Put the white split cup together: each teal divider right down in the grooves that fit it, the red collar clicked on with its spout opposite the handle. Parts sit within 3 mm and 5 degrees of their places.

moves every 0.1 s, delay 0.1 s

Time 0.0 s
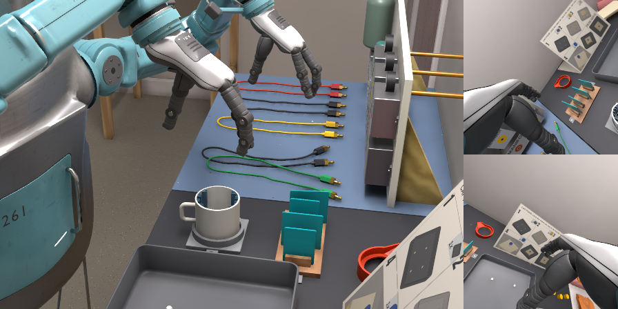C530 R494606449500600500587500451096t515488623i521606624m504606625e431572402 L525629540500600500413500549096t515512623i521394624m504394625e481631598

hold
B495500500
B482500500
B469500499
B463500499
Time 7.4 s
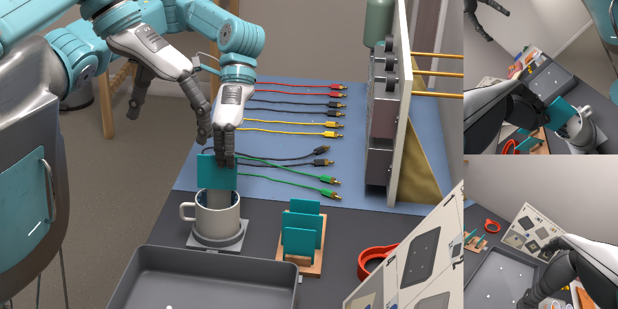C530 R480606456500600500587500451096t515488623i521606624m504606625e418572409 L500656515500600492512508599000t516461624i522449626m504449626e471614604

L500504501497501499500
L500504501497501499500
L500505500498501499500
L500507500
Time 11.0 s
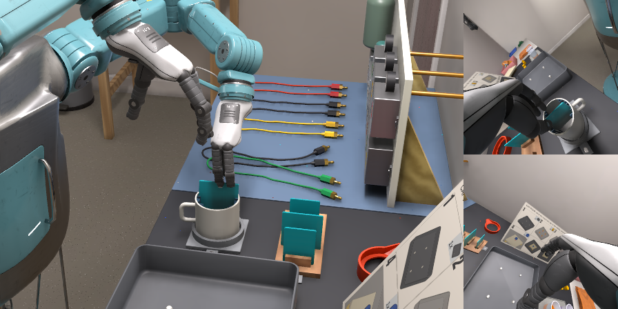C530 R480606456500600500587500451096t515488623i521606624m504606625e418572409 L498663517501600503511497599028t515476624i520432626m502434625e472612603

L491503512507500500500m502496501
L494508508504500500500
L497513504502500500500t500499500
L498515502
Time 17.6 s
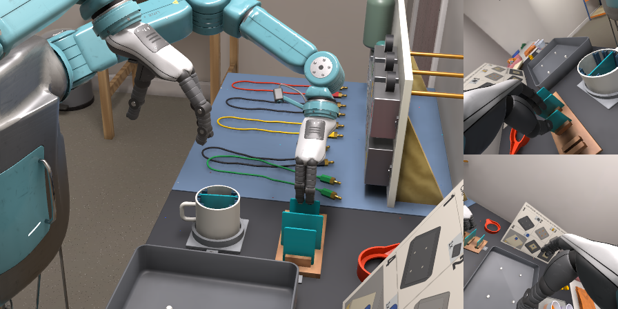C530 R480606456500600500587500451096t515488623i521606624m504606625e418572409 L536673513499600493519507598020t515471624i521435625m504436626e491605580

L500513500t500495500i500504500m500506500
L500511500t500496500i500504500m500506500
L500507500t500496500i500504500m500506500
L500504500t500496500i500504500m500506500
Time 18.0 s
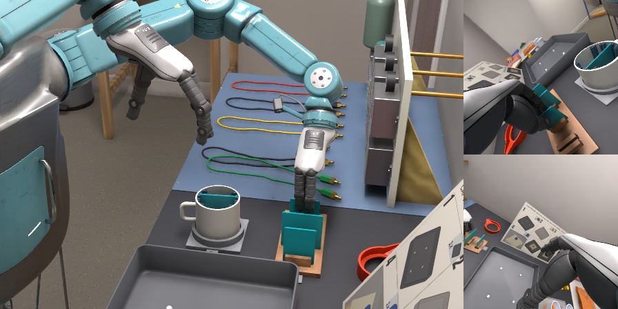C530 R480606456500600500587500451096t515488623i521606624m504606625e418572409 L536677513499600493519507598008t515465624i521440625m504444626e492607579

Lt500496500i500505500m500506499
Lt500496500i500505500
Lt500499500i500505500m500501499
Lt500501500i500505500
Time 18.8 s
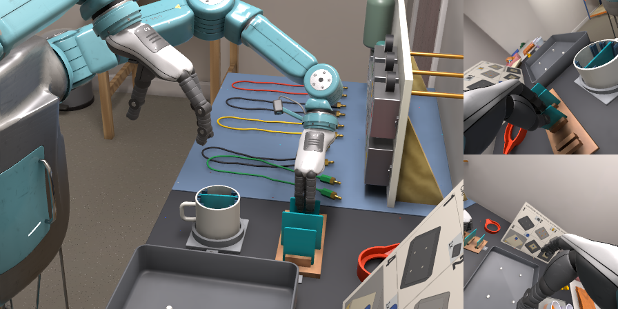C530 R480606456500600500587500451096t515488623i521606624m504606625e418572409 L536676512499600493519507598000t515461624i521447625m504447626e491607579

L500472500t501485494i499509496m501508496
L498462501
L491457502
L480457504
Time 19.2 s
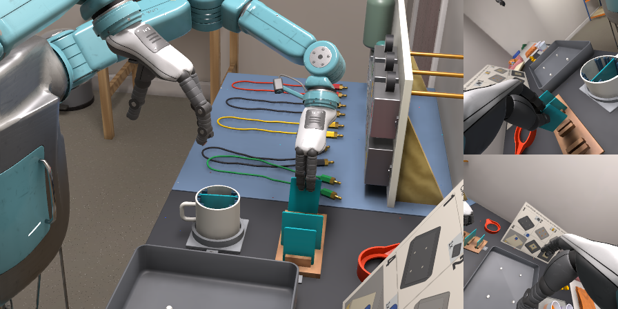C530 R480606456500600500587500451096t515488623i521606624m504606625e418572409 L535661513499600493519507598000t515460624i521447625m504448625e488601582

L465471507500498500500
L452488510500497501500
L445498511500497501500
L445500510500497501500
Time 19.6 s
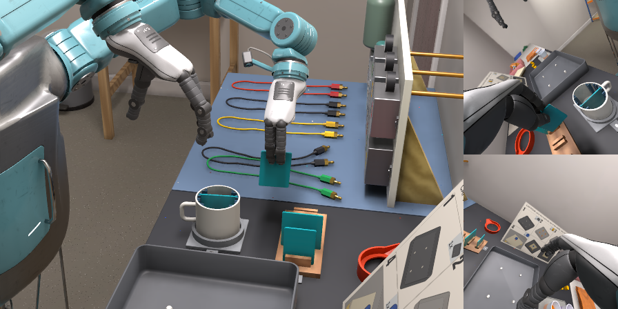C530 R480606456500600500587500451096t515488623i521606624m504606625e418572409 L516654517499600494515507599000t515460624i521447625m504448625e477604597

L450501509500497501500
L457501507500497501500
L470504505
L482506503
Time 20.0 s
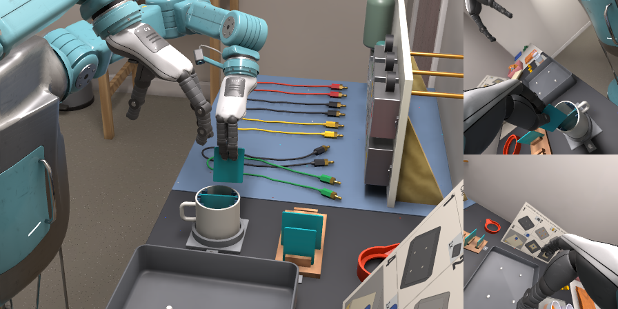C530 R480606456500600500587500451096t515488623i521606624m504606625e418573409 L498654520500600493511507599000t515460624i521447625m504448625e468622607

L492505502500500500500
hold
hold
L500500500500500501500
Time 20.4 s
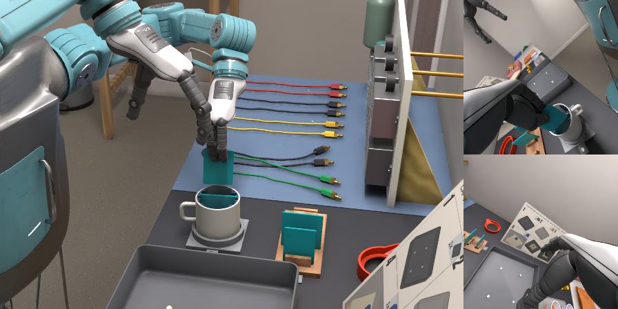C530 R480606456500600500587500451096t515488623i521606624m504606625e418572409 L496656521500600493511507599000t515460624i521447625m504448625e467625607

hold
L500501500500502499500
L500502500500504498500
L500503500500506498500
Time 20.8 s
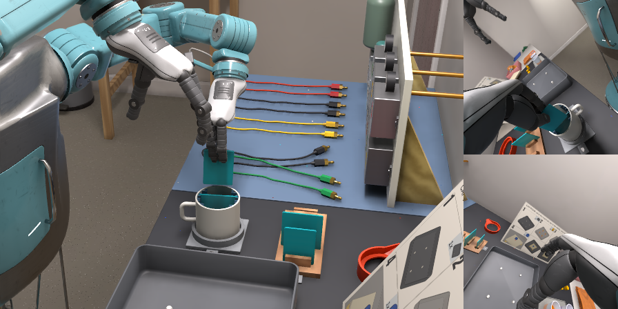C530 R480606456500600500587500451096t515488623i521606624m504606625e418572409 L496656521500600493513507599000t515460624i521447625m504448625e467624607

L500504500501506498500
L500506500501504498500
L500507500500502499500
L500507500
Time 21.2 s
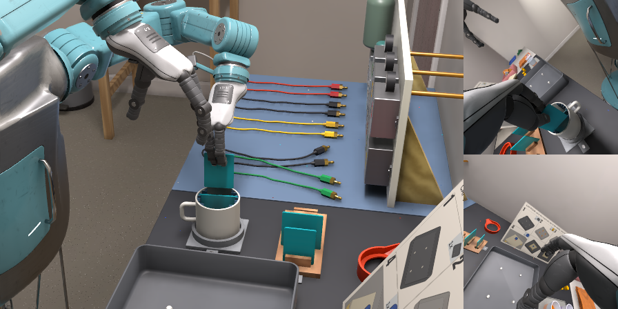C530 R480606456500600500587500451096t515488623i521606624m504606625e418572409 L496658521502600494520506598000t515460624i521447625m504448625e467624607

L500507500
hold
hold
L500500500
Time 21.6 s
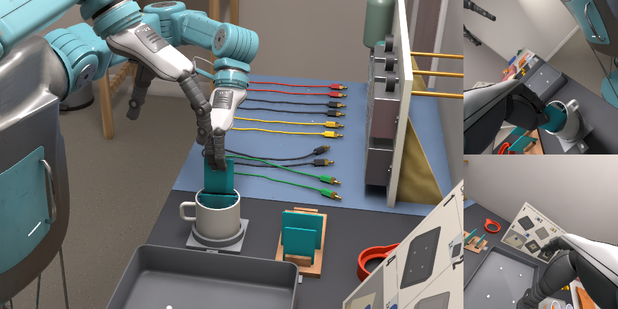C530 R480606456500600500587500451096t515488623i521606624m504606625e418572409 L496660521502600493520506598000t515460624i521447625m504448625e467624607

hold
Lt501483493i499511496m500508496
Lt502474488i499516493m501511494
Lt502473487i499517492m501512493
L500503500
L500506500
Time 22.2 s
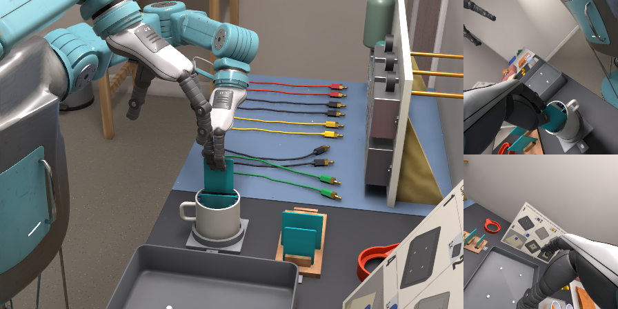C530 R480606456500600500587500451096t515488623i521606624m504606625e418572409 L496660521502600493520506598000t516460624i521447625m506449625e467624607

L500511500
L500516500
L500521501
L500525501
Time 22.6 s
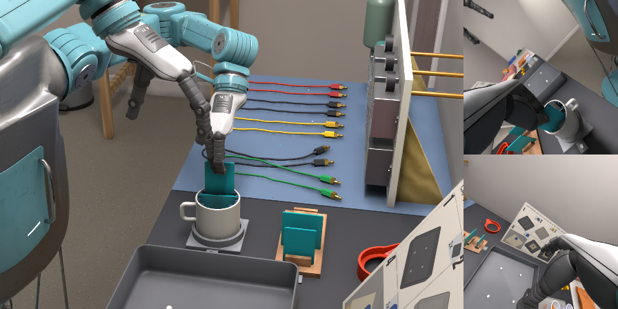C530 R480606456500600500587500451096t515488623i521606624m504606625e418572409 L496664520503600493520506598000t515459624i517448624m505449625e467625607

L500523501
L500519501t503473487i502517492
L500513501
L500509501
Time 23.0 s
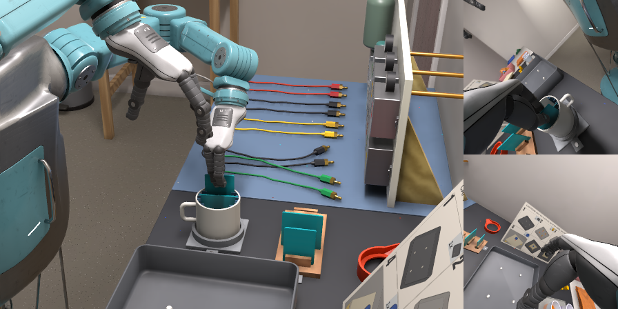C530 R480606456500600500587500451096t515488623i521606624m504606625e418573409 L496670520503600493520506598000t515459624i520448625m506449625e466627607

Li498516493
hold
Lt501479491i497511495m499509495
Lt500493497i498504498m499503498
Lt500501500i500500499m501500500
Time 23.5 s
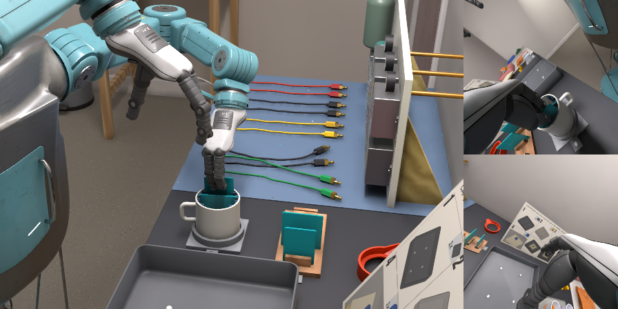C530 R480606456500600500587500451096t515488623i521606624m504606625e418572409 L496671520503600493520506598000t516460624i522447625m505449625e466627608

L500503501t500501500i501499500m501499500
L500499501t500502500i501498500m501498500
L500492500501500500500t500502500i501498500m500497500
L500485500502499500500t500506500i500494500m500492500
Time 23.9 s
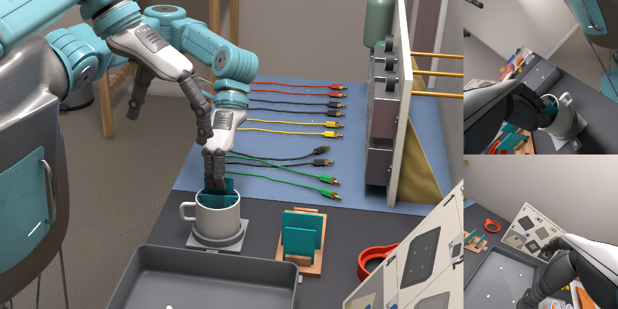C530 R481606456500600500587500451096t515488623i521606624m504606625e418573409 L496670521502600494520506598002t516462624i523445625m506446625e466626607

L500482502505497500500t499511500i499488500m500487500
L500484504507496501500t499513500i499486500m499487500
L499489508508495501500i499490500m499490500
L499494511508495501500
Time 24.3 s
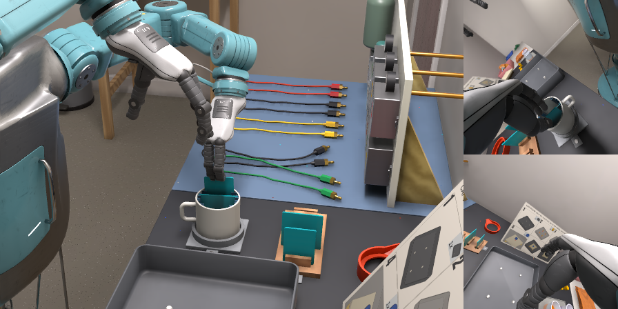C530 R480606456500600500587500451096t515488623i521606624m504606625e418572409 L496663522502600501515498599025t515473624i522433625m505434625e468623607

L500499509507496501500i499498500
L500503505505497500500m499499500
L500506502
L500508501
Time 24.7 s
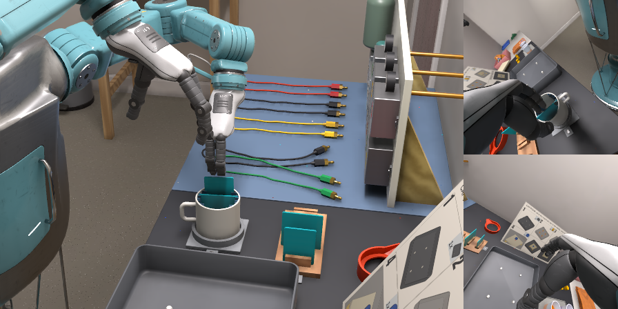C530 R480606456500600500587500451096t515488623i521606624m504606625e418572409 L496663526501599510510489599032t515477624i521430625m504430625e468622607

L500511501
L500514500i500500501
L499519501m500496503
L500521501
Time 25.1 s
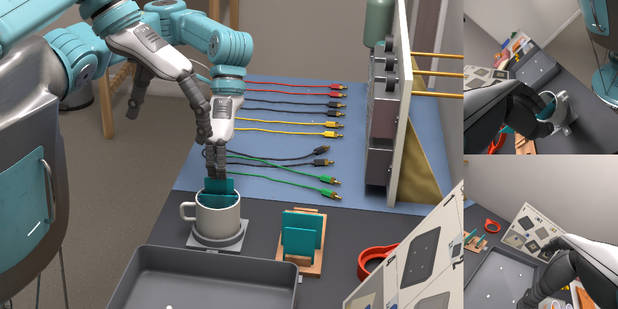C530 R480606456500600500587500451096t515488623i521606624m504606625e418572409 L496667526502600510510490599030t515477624i521431625m504434623e467624607

L500521501m500494503
L500520502m500493503
L499515502i500498500m500492503
Lm500491504
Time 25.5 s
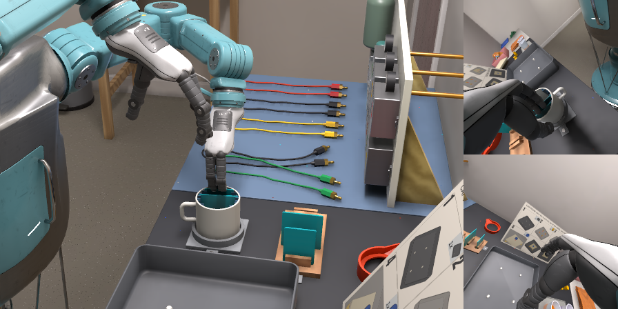C530 R480606456500600500587500451096t515488623i521606624m504606625e418572409 L496672525502600509510491599030t515477624i521431625m504434623e467625607

Lm500490505
Lm500489505
L499508502t500498500m500495504
L499503502i500501500m500496503
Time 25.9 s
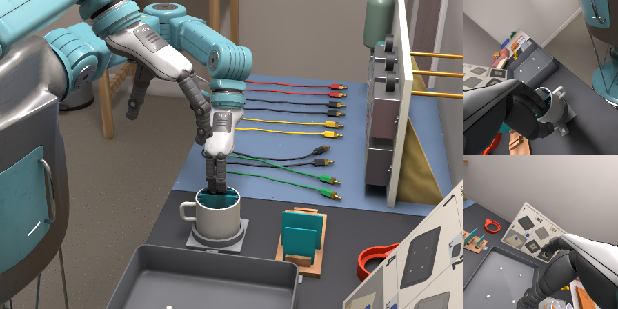C530 R480606456500600500587500451096t515488623i521606624m504606625e418572409 L496672525502600509510491599030t515477624i521430625m504434623e467626607

L501496501t500494499i500504499m500498501
L508489496500501501500t500493499i500505499m500499501
L517483490498501501500t500493499i500505499m500501500
L528487483497502501500t501494499i500504500m500502500e522450481
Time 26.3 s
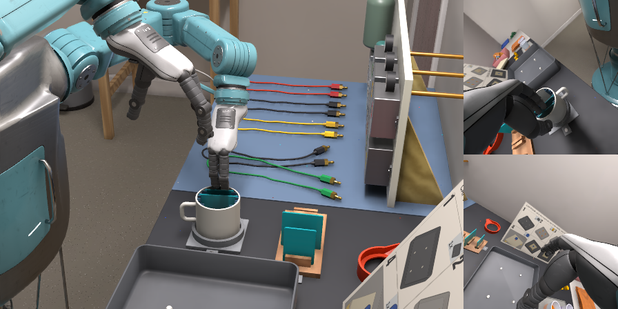C530 R480606456500600500587500451096t515488623i521606624m504606625e418572409 L500668524501600508511492599022t515470623i521434624m504432625e470618605

L537495477496502501500t500503501i500498501m500501500e528450470
L542500474495503501500t500499500i499500500m500501500
L543500474494503500500t500492498i499505499m500504499
L543500474494502500500t500503501i500500501m500500501
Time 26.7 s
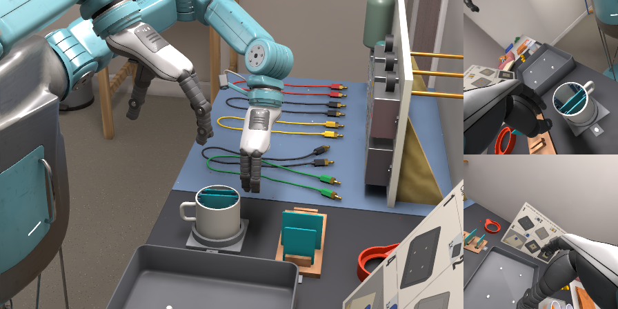C530 R480606456500600500587500451096t515488623i521606624m504606625e418572409 L516667513499600502515498599018t516468623i521436624m504434625e482601591

L542501474494502500500
L536503477494503500500i501496501m500498501
L529506482495502500500
L518508489
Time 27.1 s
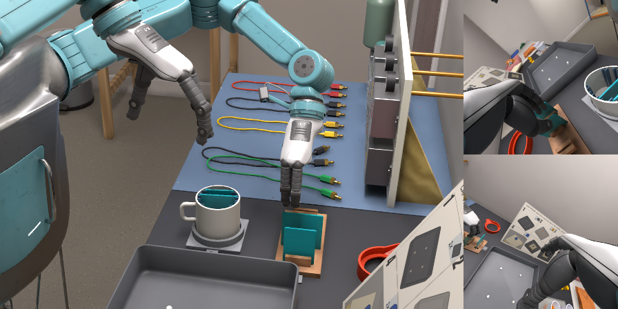C530 R480606456500600500587500451096t515488623i521606624m504606625e418572409 L532668503498600494519506598023t515472624i521434625m504434626e492602577

L509510495
L503507499500500499500
hold
hold
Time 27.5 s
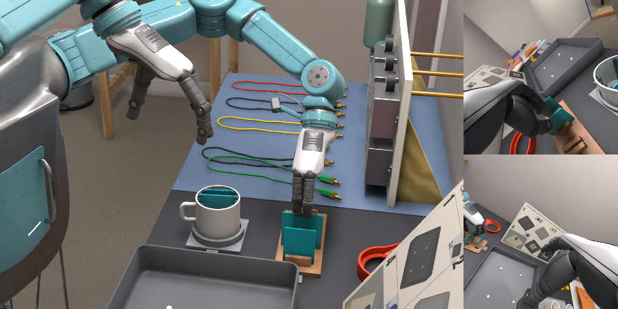C530 R480606456500600500587500451096t515488623i521606624m504606625e418572409 L534671501499600493519507598024t515473624i521434625m504434625e493604574

hold
L500505500t500494500i500505500m500505500
L500510500
L500513500i500505500m500505500
L500513500t500495500i500505500m500506500
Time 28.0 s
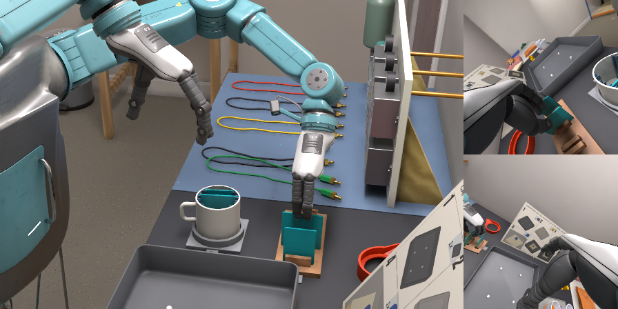C530 R480606456500600500587500451096t515488623i521606624m504606625e418572409 L534673501499600493519507598015t515468624i521438625m504438626e494605574

L500510500t500496500i500505500m500505500
L500507500t500496500i500505500m500506500
L500504500t500495500i500506500m500506500
Lt500495500i500506500m500506500
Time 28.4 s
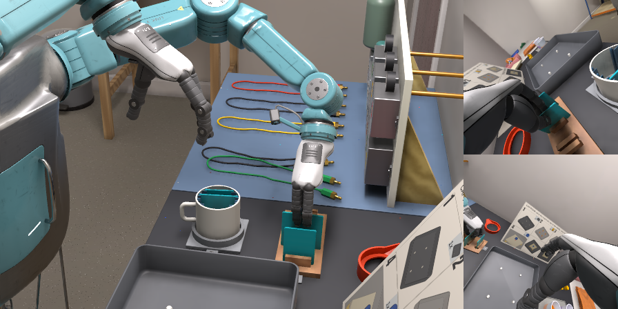C530 R480606456500600500587500451096t515488623i521606624m504606625e418572409 L534677501499600493519507598005t516463625i521443626m504444626e494607574

Lt500495500i500506500
Lt500497499i499502499m500502499
Lt500491496i499505497m500503497
Lt501485494i499509495m500505496
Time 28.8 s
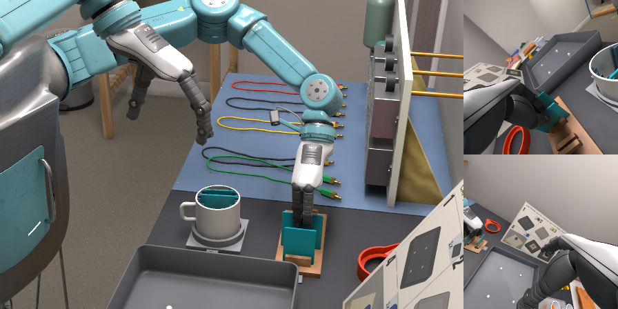C530 R480606456500600500587500451096t515488623i521606624m504606625e418572409 L534677501499600493519507598000t515462625i521447626m504447626e494607574

L500499500t502483493
L500493500i499509496m500506498
L500484500
L500472500t501486495i499510496
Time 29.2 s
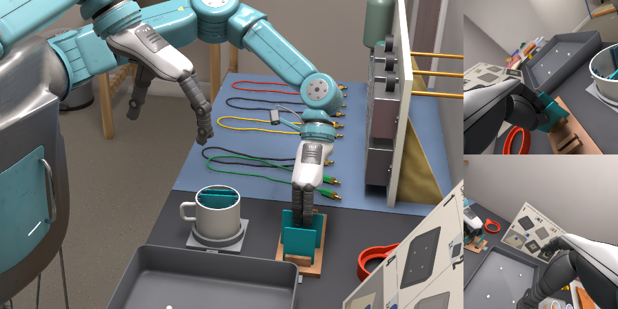C530 R480606456500600500587500451096t515488623i521606624m504606625e418572409 L534676501499600493519507598000t515460624i521447625m504447625e494605574

L499462500
L491456502
L481457505500499500500
L467471510500497500500
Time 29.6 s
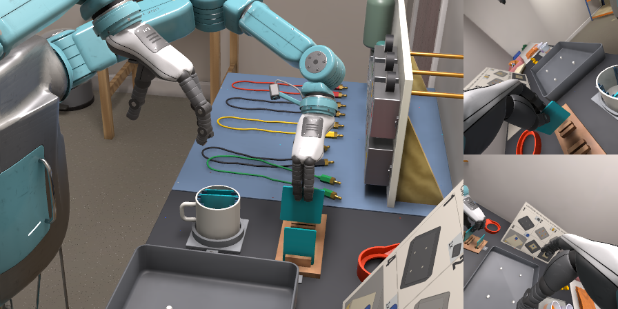C530 R481606456500600500587500451096t515488623i521606624m504606625e418572409 L531659502499600493518507598000t515460624i521447625m504448626e489599579

L454488514500496501500
L447498515500497501500
L446500514500497501500
L451500513500497501500
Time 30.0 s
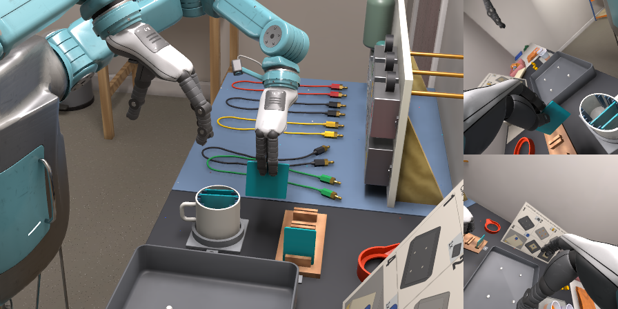C530 R480606456500600500587500451096t515488623i521606624m504606625e418572409 L512654508500600493513507599000t515460624i521447625m504448626e478602596

L458501511500498501500
L471504508500499501500
L483506504500499500500
L492505502
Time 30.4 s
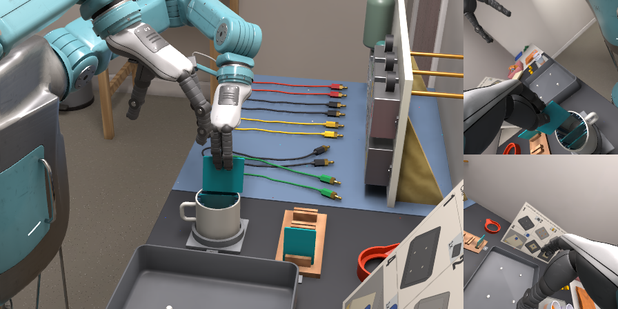C530 R480606456500600500587500451096t515488623i521606624m504606625e418572409 L497655512500600493510507599000t515460624i521447625m504448626e471613604

hold
L500500500500500501500
hold
hold
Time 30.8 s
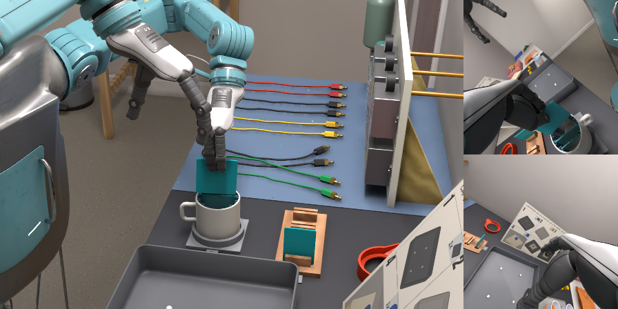C530 R480606456500600500587500451096t515488623i521606624m504606625e418572409 L495656512499600493509507599000t515460624i521447625m504448626e471613604

L500501501500501499500
L500503501499503498500
L500504501498504497500
L500504501498504497500
